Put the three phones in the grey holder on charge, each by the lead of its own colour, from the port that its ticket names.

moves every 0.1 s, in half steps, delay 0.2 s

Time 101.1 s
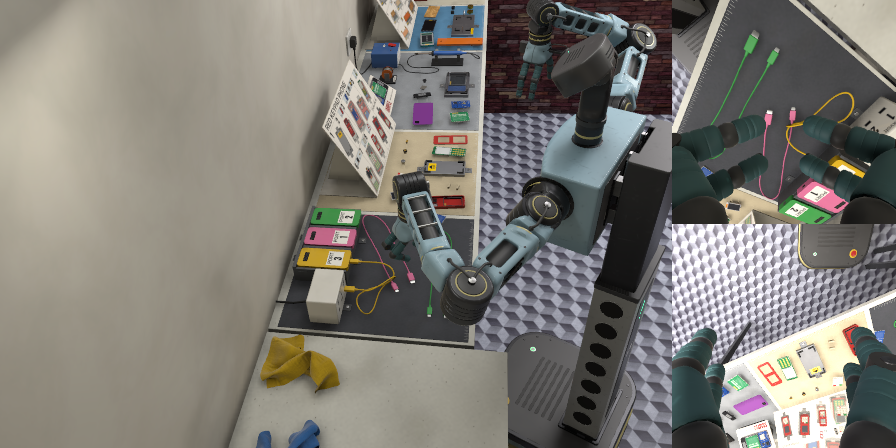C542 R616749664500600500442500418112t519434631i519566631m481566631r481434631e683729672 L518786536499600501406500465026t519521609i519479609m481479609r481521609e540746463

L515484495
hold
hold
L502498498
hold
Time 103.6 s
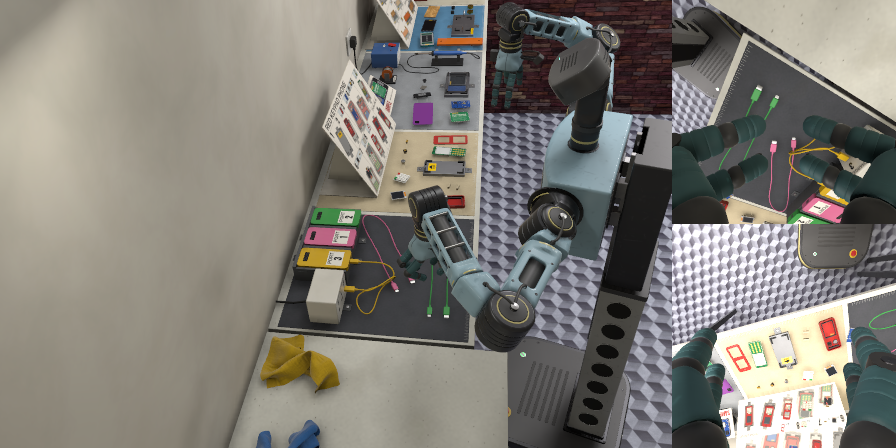C542 R592750656501600500459500409112t519434631i519566631m481566631r481434631e661729676 L526782511500600500407500464026t519521609i519479609m481479609r481521609e556745446

B500512580
B500512582
B500512582
B500512582
B500512580
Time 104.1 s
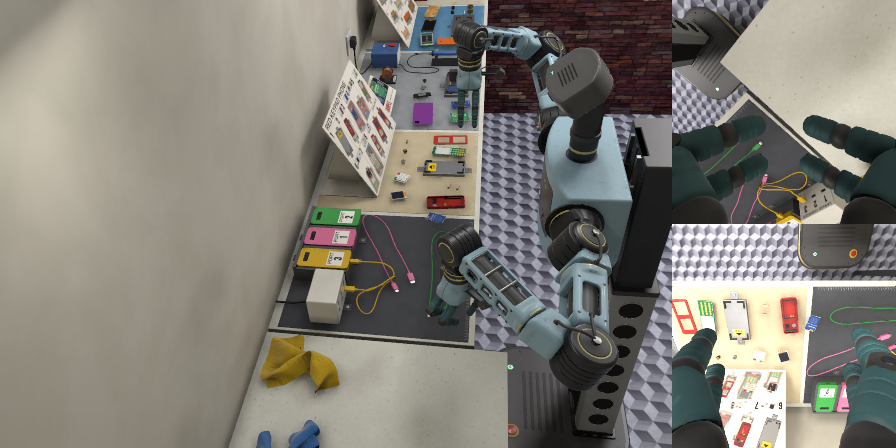C542 R562749635501600500487500401112t519434631i519566631m481566631r481434631e623729674 L540782477500600500421500439026t519521609i519479609m481479609r481521609e586745423

B500511578
B500510573
B501510567
B501509560
B500508553
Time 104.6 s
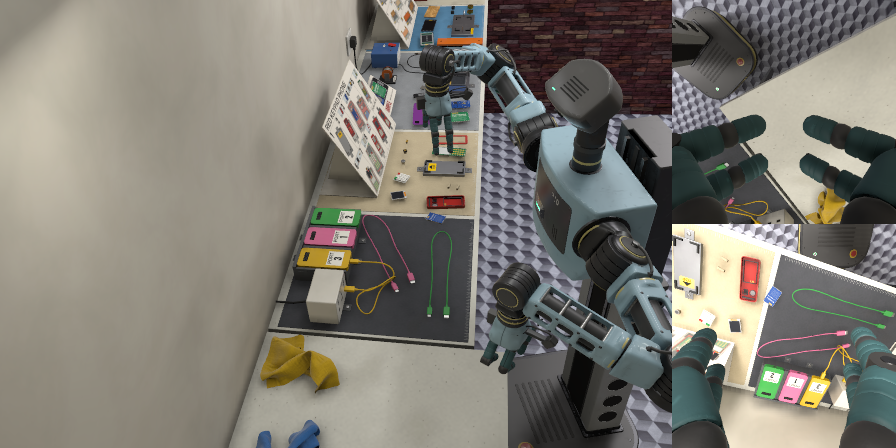C542 R539749607501600500515500401112t519434631i519566631m481566631r481434631e586729661 L562782449500600500441500419026t519521609i519479609m481479609r481521609e622745411

B500506545
B500505536
B500503526
B500502515
hold
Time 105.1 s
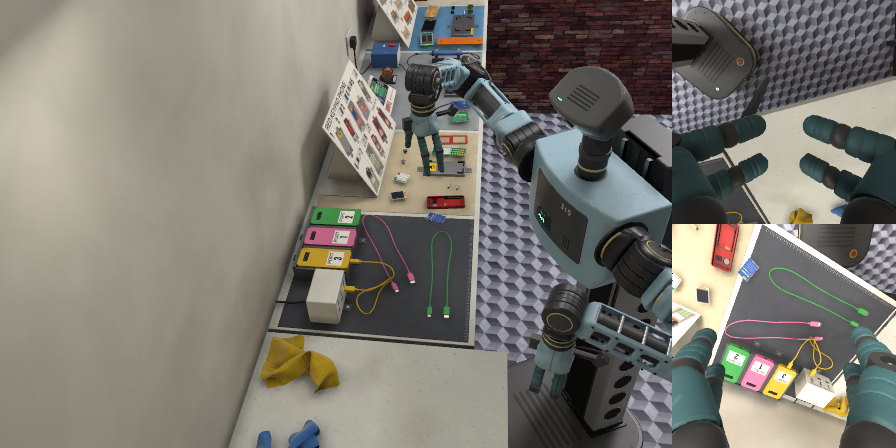C542 R530749588500600500531500405112t519434631i519566631m481566631r481434631e564729647 L578782436500600500455500411026t519521609i519479609m481479609r481521609e647745408

hold
hold
hold
hold
R501500496t500502500i500498500m500498500r500502500
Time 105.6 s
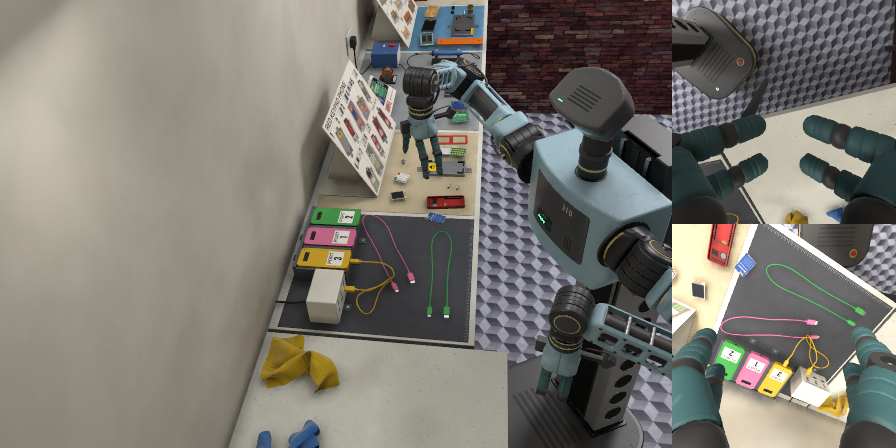C542 R528749586500600500533500406112t519434631i519566631m481566631r481434631e562729645 L581782435500600500457500410026t519521609i519479609m481479609r481521609e650745408

R498500491t500512500i500488500m500488500r500512500
hold
Rt500511500i500489500m500489500r500511500
Rt500511499i500490499m500490499r500510499
Rt500511497i500489499m500489499r500511499
Rt500511491i500489494m500489494r500511494
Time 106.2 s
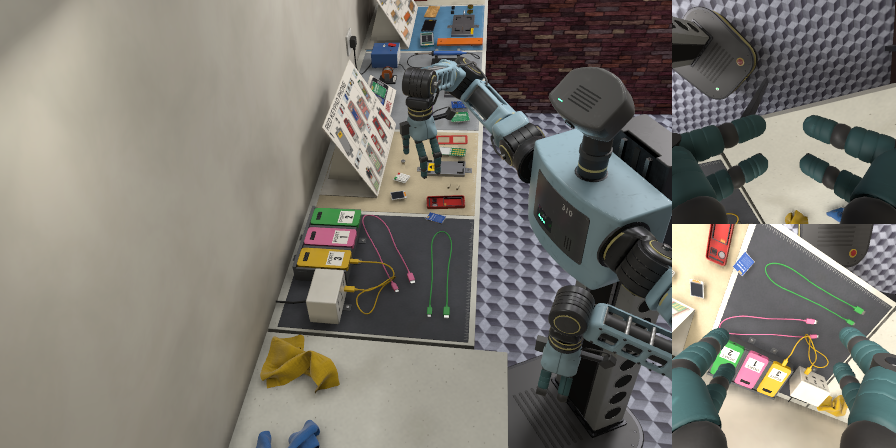C542 R528750585501600500533500406092t519446631i519554632m481554632r481446632e561728644 L581782435500600500457500410026t519521609i519479609m481479609r481521609e650745408

Rt500517483i500487487m500487487r500513487
Rt500515484i500484483m500484483r500516483
Rt500512488i500486485m500486485r500514485
Rt500509493i500490489m500490489r500510489
R502500502t500508496i500492493m500492493r500508493
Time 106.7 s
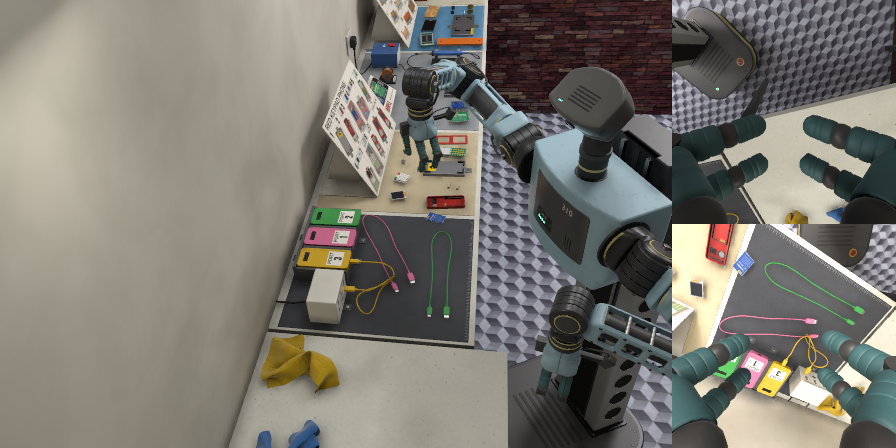C542 R528750585500600500533500406051t519469616i519536621m481536621r481464621e561728644 L581782435500600500457500410026t519521609i519479609m481479609r481521609e650745408

Rt500502498i500492496m500492496r500508496
Rt500504499i500498498m500498498r500502498
Ri500497499m500497499r500503499
Rt500502499i500497498m500497498r500503498
Rt500504498i500491496m500491496r500509496
